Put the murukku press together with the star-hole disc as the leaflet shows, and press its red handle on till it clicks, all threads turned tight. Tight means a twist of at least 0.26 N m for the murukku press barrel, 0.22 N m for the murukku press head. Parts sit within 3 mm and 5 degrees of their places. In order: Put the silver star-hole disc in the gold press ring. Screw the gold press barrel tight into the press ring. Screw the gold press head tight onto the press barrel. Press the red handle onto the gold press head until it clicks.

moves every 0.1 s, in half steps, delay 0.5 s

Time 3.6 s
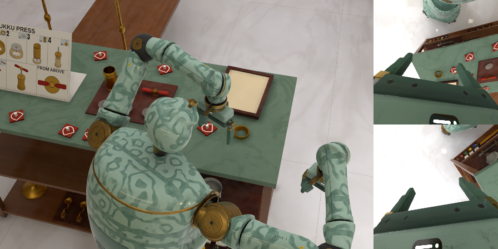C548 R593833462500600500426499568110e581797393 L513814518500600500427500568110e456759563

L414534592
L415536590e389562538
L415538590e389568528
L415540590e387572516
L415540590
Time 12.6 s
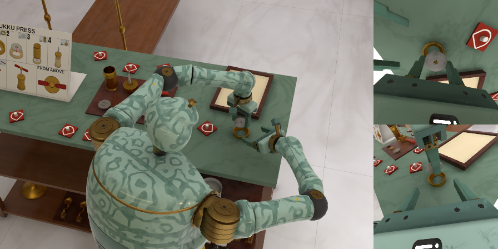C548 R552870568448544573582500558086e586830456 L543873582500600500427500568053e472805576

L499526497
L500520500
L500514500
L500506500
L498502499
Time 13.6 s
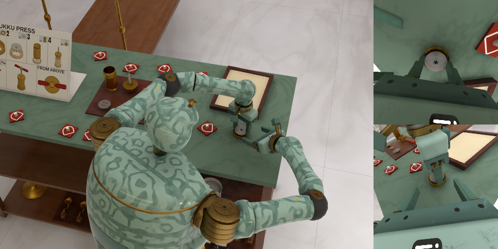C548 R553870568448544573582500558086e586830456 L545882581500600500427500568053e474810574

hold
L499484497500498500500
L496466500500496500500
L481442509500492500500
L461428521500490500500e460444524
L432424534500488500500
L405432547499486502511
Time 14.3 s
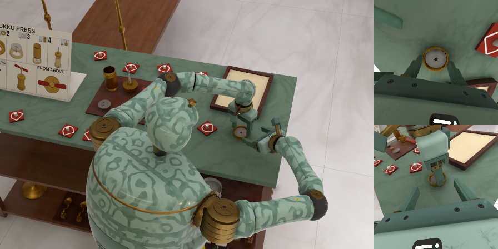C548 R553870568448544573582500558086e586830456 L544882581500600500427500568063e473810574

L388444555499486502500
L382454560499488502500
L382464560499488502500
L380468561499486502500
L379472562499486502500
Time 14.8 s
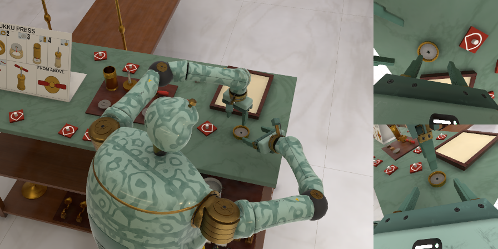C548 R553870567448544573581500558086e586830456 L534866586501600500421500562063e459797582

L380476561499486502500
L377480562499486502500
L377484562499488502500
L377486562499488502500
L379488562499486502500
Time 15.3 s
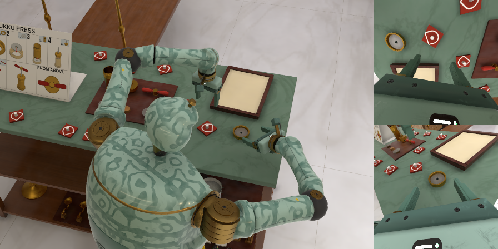C548 R553870568448544573582500558086e586830456 L507856601500600500415500553074e435792588

R497500501 L379490562499486502500
R496504505 L376492564499486502500
R493510512 L376494564502488501500e441514480
R491512516 L376496564502488501500e452514480
R489512517 L376498564501486503500e463514485
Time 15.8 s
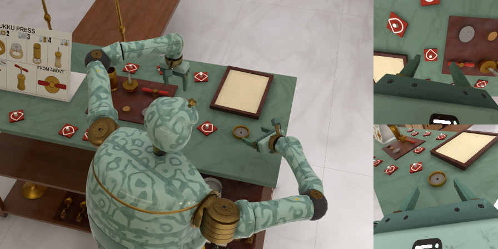C548 R552870568448544573582500558086e586830456 L473851619500600500409500541074e404795587

R488514519 L376504564499486502500e474514489
R490514520500502500500 L378506564499486502500e483510493
R488514519 L379510562502486501500e496508498
R489514517 L390516556502488501500
R491512518 L407522546501488503500
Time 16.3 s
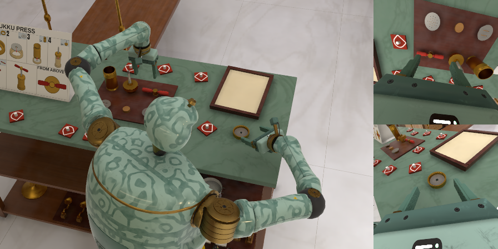C548 R551872570448544573581500558086e584832459 L441849635501600500405501530074e390799582

R493510512 L438524530501490503500
R494506508 L465522518
L484514508
L494504504502498501500
hold
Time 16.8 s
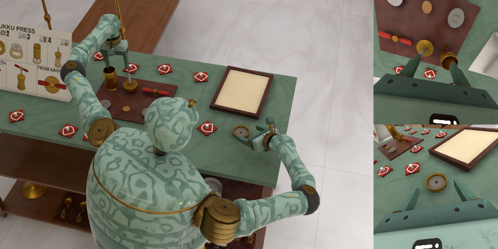C548 R548876575448544574582500557086e581835465 L411852651501600499402501519074e390802582

hold
R486504512 L501508498502500501500
R477508525501500503500 L503516497504500502500
R477514525 L503524499
R483518519 L501526498
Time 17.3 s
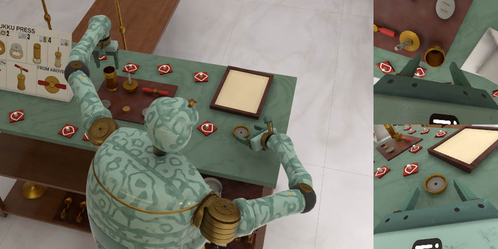C548 R547878577448544574582500557086e580835466 L405856654500600500401500515074e391803583

R490516513 L501522498
R492512510 L501518498
R496508505 L498510499
R497504503
hold
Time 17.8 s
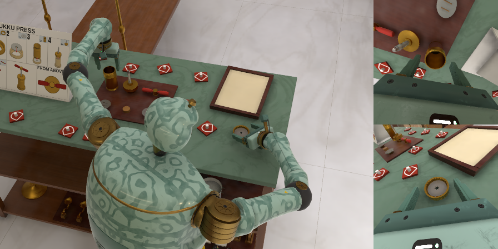C548 R543880581448543574582501557086e576838471 L405860654499600501401499514074e390804582

L501498498
R501500498501500498471 L501500498500500500475
hold
R501500498500500500500
hold
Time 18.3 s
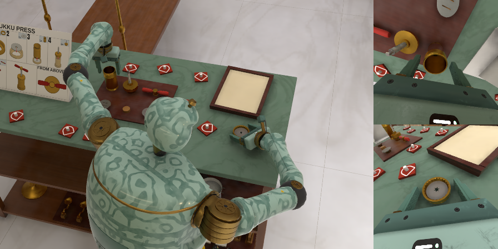C548 R542883583448543574582501557086e574840472 L405863654500600501401499515074e390805582

hold
L498498499500500500494
hold
hold
L500484500499498502500
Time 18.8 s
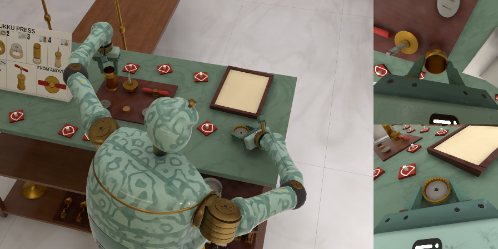C548 R542883583448543574582501557067e574840472 L405863654500600501401499514054e390805582

L500470494499496502500
L510454472500492500500
L519446443501488498500
L545448423501486498500
L570456414498486499500
L589464416498486499500
L598472419498484499500
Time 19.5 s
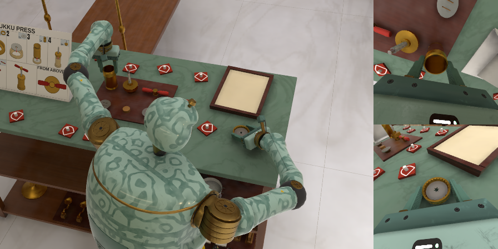C548 R542883583448543574582500557067e574840472 L405860653499600501401499512054e387804581

L604478422498484499500e508486506
L607480425498486499500e522478514
Re499498502 L609482426499486497500e532470517
L610486429499484497500
L613488432498484499500
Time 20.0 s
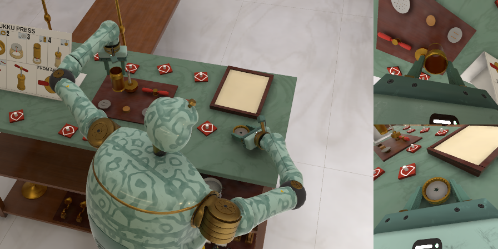C548 R542883583448543574582500557067e574840472 L421849634499600501400499499054e378805575

L612492434498484499500
L613492436500486500500
L615494437500486500500
L617496438498484499500e591458520
L616498440499484497500e596458514
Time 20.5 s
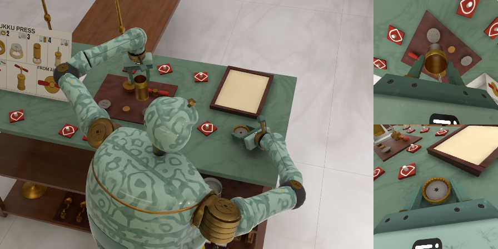C548 R542883583448543574582500557067e574840472 L449845615499600501401499485054e387798580

L617498442501484498500
L616500444501484498500
L619504448501486498500
L618506449501486498500
L621510453500484500500
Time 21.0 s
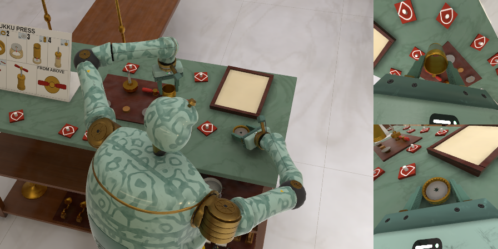C548 R542883583448543574582500557067e574840472 L478845599499600500404499472054e410788586

L622514455498484499500
L622520462499484497500
L619526469501486498500
L606532483501486498500
L588536497501486498500
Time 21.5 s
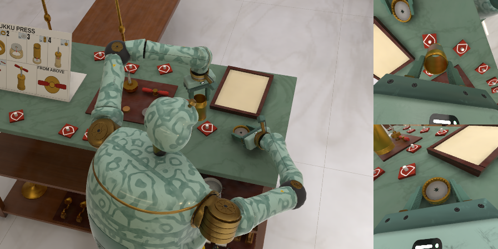C548 R542883583448543574582500557067e574840472 L509847586499600501409499459054e440782584

L557532508501490498500
L532524511501494498500
L514512508501496498500
hold
hold
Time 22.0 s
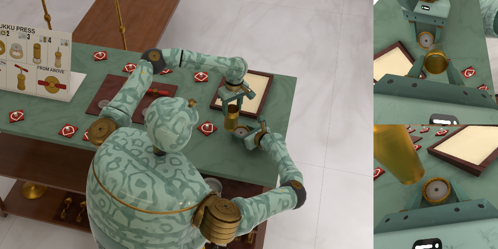C548 R542883583448543574582500557067e574840472 L536853579498600500415498448054e465787576

hold
hold
L498502499
L499506497501500498500
L499506497
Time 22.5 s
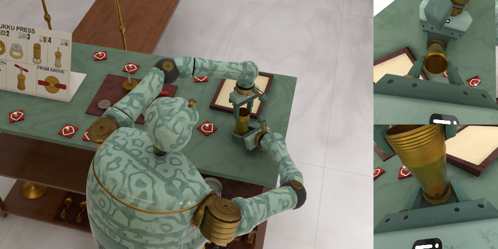C548 R542883583448543574582500557067e574840472 L545859581499600500418499443054e473793572

L498502499
L498502499
L499504497
L499506497
L498504499
L500500500
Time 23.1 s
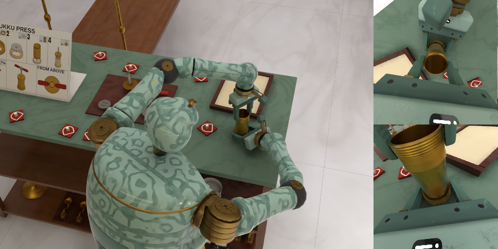C548 R542883583448543574582500557067e574840472 L544861581500600500418500443054e473794573

hold
hold
L498500499500520500500
L498500499500544500500
L500500500500572500500
L500500500500594500500
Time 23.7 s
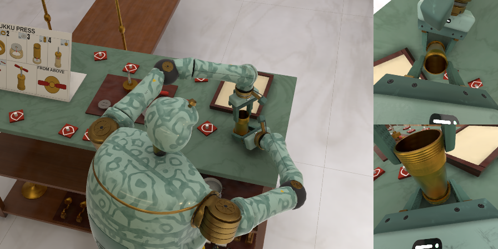C548 R542883583448543574582501557067e574840472 L544862580500600500418500443054e473795573

L500500500500606500500
L500500500500608500500
L500500500500608500500
L500500500500608500500e498520504
L500500500500608500500
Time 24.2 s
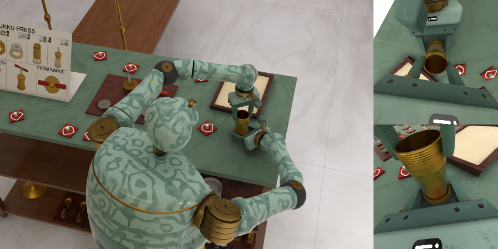C548 R542883583448543574582501557067e574840472 L544862580500600500401500488054e472798574

L500500500500608500500
L500500500500608500500
L500500500500608500500
L500500500500608500500
L500500500500608500500
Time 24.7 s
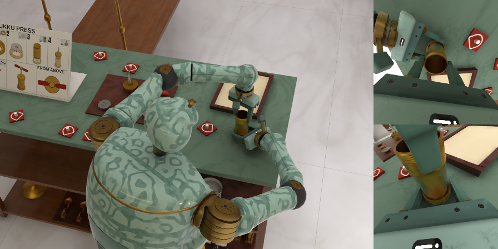C548 R542883583448543574582501557067e574840472 L544863580500600500428500570053e472803576

L500500500500608500500e498516499
L500500500500608500500
L500500500500608500500
L500500500500608500500
L500500500500606500500
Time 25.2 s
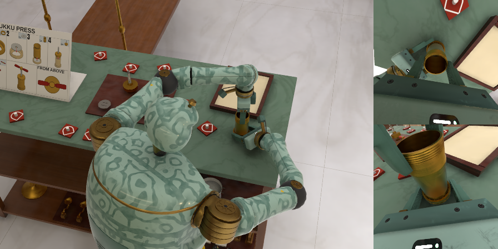C548 R542883583448543574582501557067e574840472 L544863580500600500528500596053e472810576

L500500500500608500500
L500500500500608500500
L498500499501608498500
L500500500501608498500
L500500500502608501500
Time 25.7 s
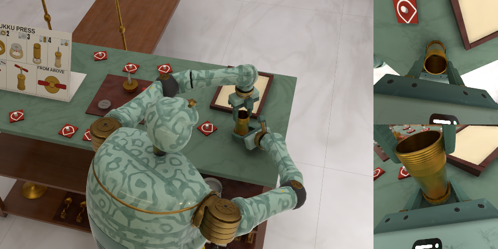C548 R542883583448543574582501557067e574840472 L544863580500600500595500530053e472815575

L500500500502608501500
L499500502500608500500
L499500502500608500500
L499500502502608501500
L500500500503608499500
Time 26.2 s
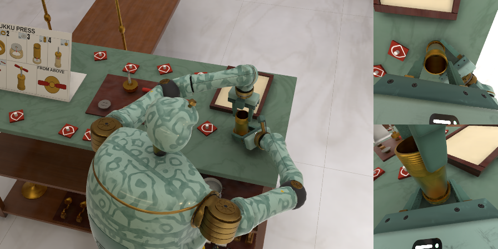C548 R542883583448543574582501557067e574840472 L544863580500600500577500437053e473821574

L499500502500604500500
L499500502500582500500
L499502502503558499510
L500502500503534499508
L501500498500518500500
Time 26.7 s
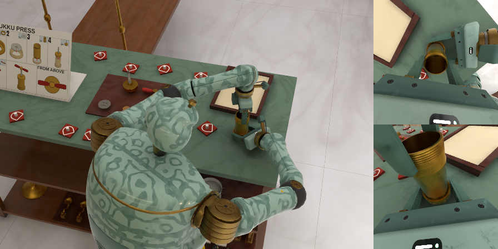C548 R542883583448543574582501557067e574840472 L544863580500600500489500401053e474825572

hold
hold
hold
hold
hold
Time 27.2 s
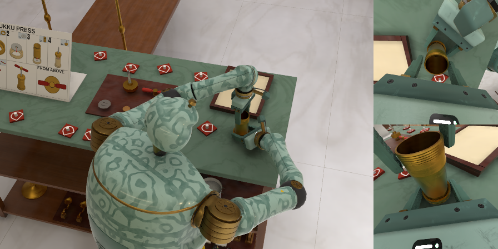C548 R542883583448543574582501557067e574840472 L544863580500600500444500417061e475828571

L498500499500480500500
L498500499500454500500
L498498499500424500500
L499498497500400500500
L499498497500388500500
L499498497500386500500
L498498499500386500500
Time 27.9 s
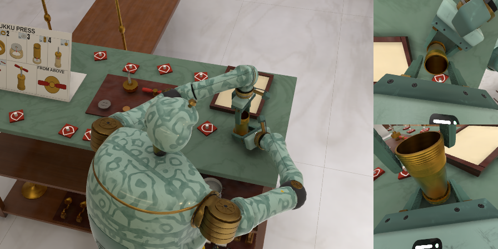C548 R542883583448543574582501557067e574840472 L544863580500600500452500412061e474827571

L498498499500386500500
L500500500500386500500
L501498498500386500500
L499498497500386500500
L498498499500386500500
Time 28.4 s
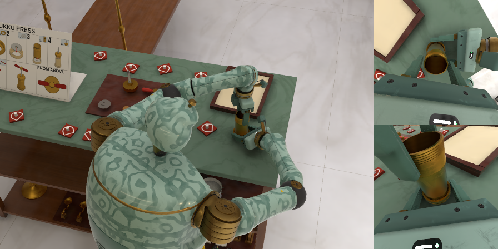C548 R542883583448543574582501557067e574840472 L544863580500600500542500409061e473822574

L498498499500386500500
L500498500500386500500
L501498498501386498500
L498500499500386500500
L498498499500386500500
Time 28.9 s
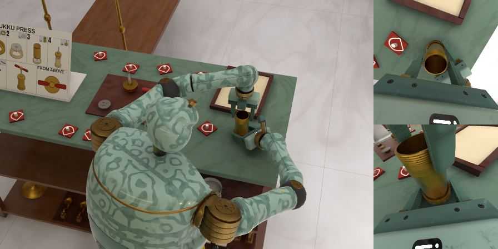C548 R542883583448543574582501557067e574840472 L544863580500600500600500491061e472817575

L498498499498386499500
L501498498500388500500
L498500499500388500500e500472500
L501498498500386500500
L498498499498386499500
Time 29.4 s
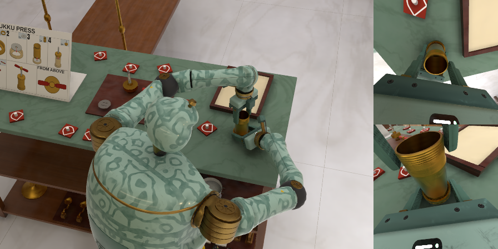C548 R542883583448543574582501557067e574840472 L544863580500600500558500581061e471812576

L499498497498386499500
L498498499500386500500
L500498500500386500500
L500500500500390500500
L500498500500410500500
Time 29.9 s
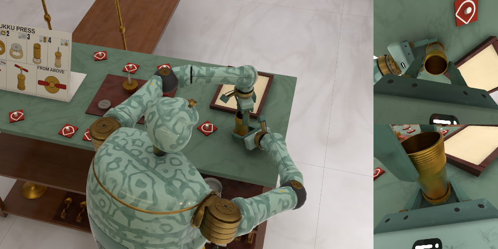C548 R542883583448543574582501557067e574840472 L544863580500600500460500591061e471805576

L499498497500436500500
L499498497500464500500
L499500497500488500487
L500500500500516500500
L500498500500542500500e500502500
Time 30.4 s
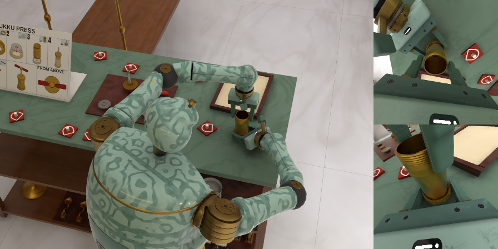C548 R542883583448543574582501557067e574840472 L544863580500600500401500514061e472800575

L498498499500574500500
L498500499500600500493
L500498500500612500504
L500498500498614499500
L500498500498614499500
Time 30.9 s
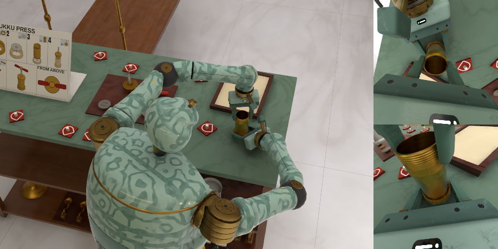C548 R542883583448543574582501557067e574840472 L544863580500600500400500500054e472799575

L500498500501614498500
R498498499 L500498500501614498500
L500498500500614500500
L501498498500614500500e501516498
L501498498500614500500
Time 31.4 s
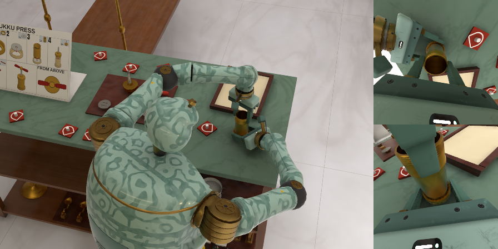C548 R542883583448543574582501557067e574840472 L544863580500600500440500580054e472806576

L499498497500614500500
L499498497500614500500
L499498497500614500500
L499498497500614500500
L499498497500614500500
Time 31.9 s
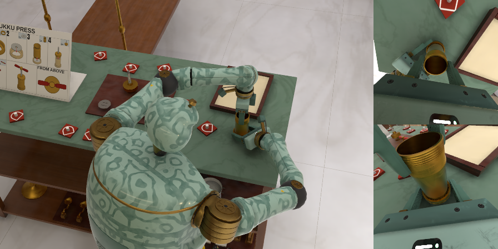C548 R542883583448543574582501557067e574840472 L544863580500600500529500596054e471810576

L499498497500614500500
L499498497500614500500
L499498497500616500500
L499498497500614500500
L498498499502614501500
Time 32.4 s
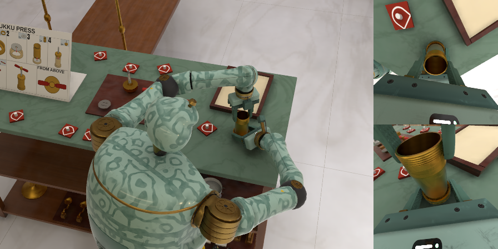C548 R542883583448543574582501557067e574839472 L544864580500600500597500523054e472816576

L498498499502614501500
L498498499502614501500
L498498499502614501500
L498498499502610501500
L498498499502588501500
